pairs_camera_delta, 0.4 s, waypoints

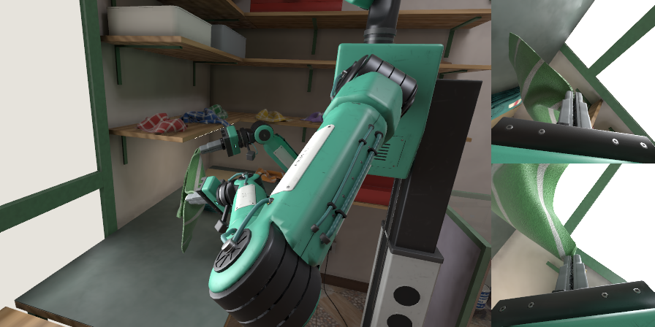R -142 -47 925, -95 29 -7, -9 -51 -86, 3. L -155 103 789, -81 16 57, -51 -66 -55, 3. Base. Camera 1387, 5 -96 -28

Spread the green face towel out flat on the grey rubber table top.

R: position x=+2 y=+5 z=+11 rotation rx=-13.9 ry=+1.9 rz=-3.8 grip=+1 | L: position x=-8 y=-10 z=-9 rotation rx=-5.1 ry=-1.0 rz=+0.7 grip=+1 | base forward=+0 left=+0 turn_left=+0.0
